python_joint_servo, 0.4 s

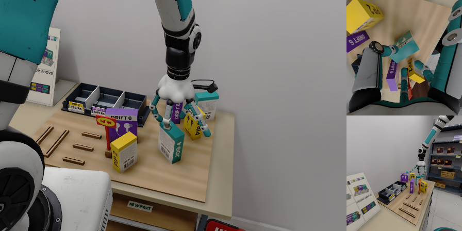R joints 25 32 113 0 36 -153, 502 -204 167, 0 1 -100, -61 79 1, 54, tips 0 -35 146, 112 -36 130, 21 28 146, -21 28 147, -113 -37 129. Torso joints 837. Base. Camera -67 -183 637, 78 -3 -63, 3 -100 9
arm.servo_j([0.436, 0.552, 1.964, 0.008, 0.628, -2.666])
arm.gripper.move(0.054)
arm.move_thumb(0.000, -0.035, 0.146)
arm.move_index(0.112, -0.036, 0.130)
arm.move_middle(0.021, 0.028, 0.146)
arm.move_ring(-0.021, 0.028, 0.147)
arm.move_little(-0.113, -0.037, 0.129)
torso.move(0.837)
base.move(0.000, 0.000, 0.000)

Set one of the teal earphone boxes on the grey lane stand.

arm.servo_j([0.434, 0.564, 1.967, 0.001, 0.611, -2.665])
arm.move_ring(-0.021, 0.029, 0.147)
